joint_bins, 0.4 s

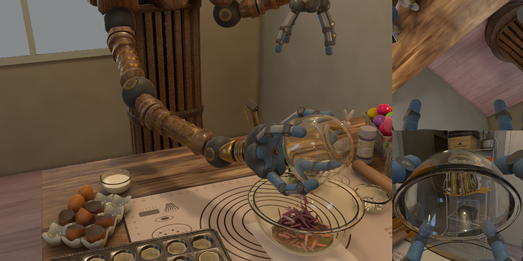R joints 14 66 -61 36 -138 -24 -34, 1150 -120 235, 88 34 32, 47 -58 -67, 130, tips 0 -77 178, 75 1 179, -1 73 179, -73 0 178. L joints 53 106 -72 104 -70 102 -34, 633 246 324, 0 0 -100, 0 -100 0, 195, tips 0 110 179, 110 0 179, 0 -110 179, -110 0 179. Torso joints 302. Camera 1759 -660 614, -84 37 -39, 41 91 -3

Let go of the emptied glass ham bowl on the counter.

128 124 131 127 128 102 125 151 128 128 128 128 128 128 128 128 128 128 128 128 128 128 128 128 128 128 128 255 128 128 128 128 128 128 128 128 128 128 128 128 128
